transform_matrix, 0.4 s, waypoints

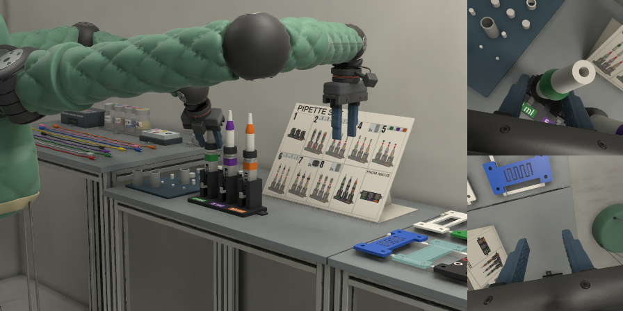R 731 -546 274, 0 0 -100, -100 -7 0, 46. L 748 -26 172, 51 27 -82, 47 -88 0, 44. Camera -620 -1731 591, 64 74 -20, 76 -65 0
right matrix: 0.074 -0.997 0.002 0.731 -0.997 -0.074 0.002 -0.546 -0.002 -0.002 -1.000 0.274; gripper: 0.046
left matrix: 0.723 0.468 0.508 0.748 0.385 -0.884 0.267 -0.026 0.575 0.002 -0.818 0.172; gripper: 0.044

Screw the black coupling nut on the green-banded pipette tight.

right matrix: 0.074 -0.997 0.002 0.731 -0.997 -0.074 0.004 -0.547 -0.004 -0.002 -1.000 0.273
left matrix: 0.724 0.463 0.511 0.749 0.379 -0.886 0.267 -0.027 0.576 0.000 -0.817 0.172; gripper: 0.031
